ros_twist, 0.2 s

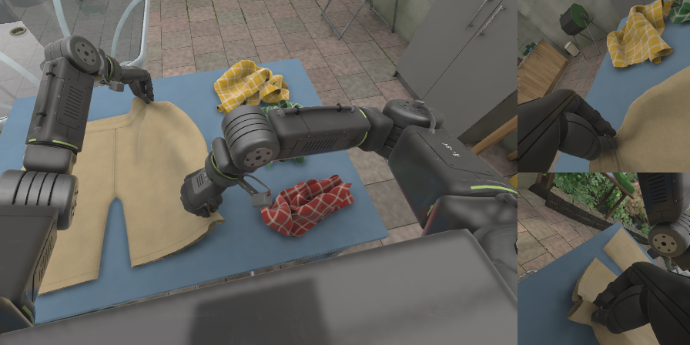R 294 51 902, 0 0 -100, -11 99 0, 0, tips 12 31 104, 18 43 106, 4 45 105, -11 40 102, -23 40 92. L 680 189 872, 0 0 -100, -76 65 0, 0, tips 13 -31 105, 18 -42 106, 3 -41 105, -11 -38 102, -24 -40 92. Base. Head -12 60. Camera 119 -13 1330, 48 -10 -87, -21 -98 0

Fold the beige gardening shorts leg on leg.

right_twist: {linear: {x: -0.001, y: 0.062, z: 0.100}, angular: {x: 0.00, y: 0.04, z: -0.04}}
right_gripper: {position: 0.000}
right_thumb: {thumb_x: 0.000, thumb_y: 0.000, thumb_z: 0.000}
right_index: {index_x: 0.000, index_y: 0.000, index_z: 0.000}
right_middle: {middle_x: 0.000, middle_y: 0.000, middle_z: 0.000}
right_ring: {ring_x: 0.000, ring_y: 0.000, ring_z: 0.000}
right_little: {little_x: 0.000, little_y: 0.000, little_z: 0.000}
left_twist: {linear: {x: -0.009, y: 0.052, z: 0.061}, angular: {x: 0.00, y: 0.00, z: 0.00}}
left_gripper: {position: 0.000}
left_thumb: {thumb_x: 0.000, thumb_y: 0.000, thumb_z: 0.000}
left_index: {index_x: 0.000, index_y: 0.000, index_z: 0.000}
left_middle: {middle_x: 0.000, middle_y: 0.000, middle_z: 0.000}
left_ring: {ring_x: 0.000, ring_y: 0.000, ring_z: 0.000}
left_little: {little_x: 0.000, little_y: 0.000, little_z: 0.000}
cmd_vel: {linear: {x: 0.000, y: 0.000}, angular: {z: 0.00}}
head: {pan: 0.00, tilt: 0.00}
